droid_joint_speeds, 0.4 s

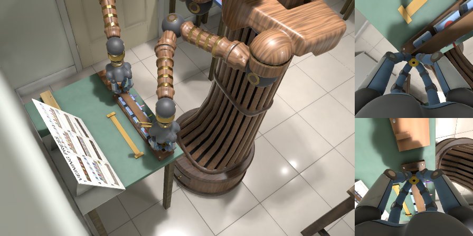R joints 53 105 -113 130 87 -63 -55, 516 -225 87, 0 0 -100, -65 76 0, 21, tips 0 -20 179, 21 0 178, 1 21 179, -20 1 179. L joints -73 87 103 135 -78 -83 40, 473 169 87, 0 0 -100, 23 -97 0, 21, tips 0 20 180, 21 -1 179, 0 -21 179, -20 1 179. Torso joints 285. Camera 831 804 1383, -31 -47 -83, -88 48 6

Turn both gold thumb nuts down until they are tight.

[0.02, -0.04, 0.03, 0.00, -0.02, -0.05, 1.79, 0.97, 0.000, 0.000, 0.000, 0.000, 0.000, 0.000, 0.000, 0.000, 0.000, 0.000, 0.000, 0.000, -0.04, -0.17, -0.08, -0.01, 0.04, -0.17, -1.79, 0.97, 0.000, 0.000, 0.000, 0.000, 0.000, 0.000, 0.000, 0.000, 0.000, 0.000, 0.000, 0.000, -0.001]
